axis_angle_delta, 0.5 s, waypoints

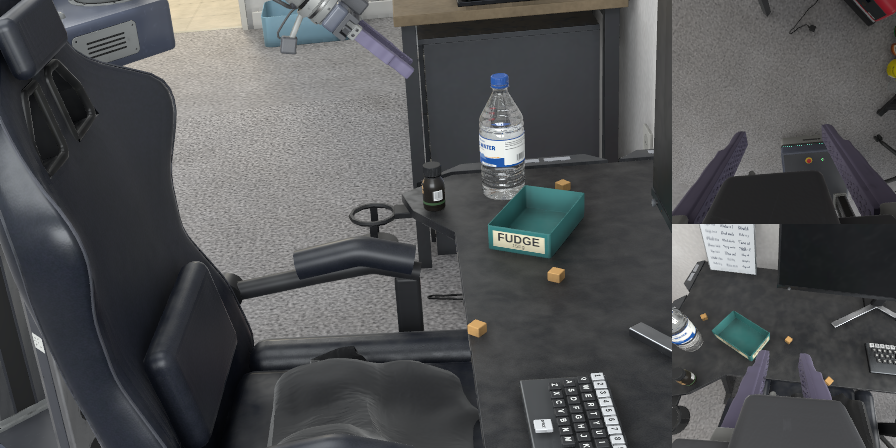R 149 -790 1125, 52 -49 -69, -69 -73 0, 32. L 792 170 1053, 0 0 -100, 0 -100 0, 80. Camera -965 -1912 1633, 58 69 -43, 73 -68 -10

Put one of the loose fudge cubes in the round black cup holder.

right position: -4.5 -11.4 3.4; rotation: -0.28 -0.16 -0.95 33.8
left position: 0.0 0.0 0.0
